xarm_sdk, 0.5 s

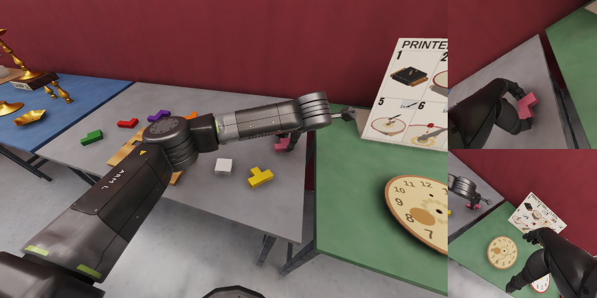R 366 -345 1093, 0 0 -100, 100 0 0, 96, tips 15 -12 123, 21 106 124, 4 106 125, -13 107 122, -28 104 102. L 642 -32 782, 0 1 -100, -95 -31 0, 44, tips 15 -17 124, 23 -76 125, 7 -76 125, -10 -41 62, -21 -40 56. Base. Head 17 33. Camera 204 24 1198, 63 25 -73, 29 -95 -8
right.set_servo_cartesian([366.1, -345.4, 1093.0, -179.8, -0.2, 90.1])
right.set_gripper_position(850)
right.move_thumb(14.9, -12.0, 123.1)
right.move_index(21.1, 105.6, 124.2)
right.move_middle(3.9, 106.3, 125.3)
right.move_ring(-12.6, 106.7, 121.6)
right.move_little(-28.2, 104.4, 102.2)
left.set_servo_cartesian([641.8, -32.2, 782.1, 180.0, 0.3, -71.8])
left.set_gripper_position(391)
left.move_thumb(15.2, -16.8, 124.2)
left.move_index(23.4, -76.0, 125.3)
left.move_middle(6.6, -76.1, 125.0)
left.move_ring(-9.5, -40.6, 61.8)
left.move_little(-20.7, -39.9, 55.8)
base.move(0.0, 0.0, 0.0)
head.move(17.3, 33.3)

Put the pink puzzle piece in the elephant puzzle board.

right.set_servo_cartesian([366.1, -345.8, 1092.9, -179.8, -0.2, 90.1])
left.set_servo_cartesian([637.2, -12.5, 822.5, 179.9, -0.1, -72.8])
left.set_gripper_position(259)
left.move_thumb(16.3, -33.3, 121.3)
left.move_index(22.6, -67.1, 124.0)
left.move_middle(6.5, -67.2, 123.0)
left.move_ring(-10.1, -41.0, 57.4)
left.move_little(-21.0, -40.6, 52.9)
base.move(0.0, 0.1, 0.0)
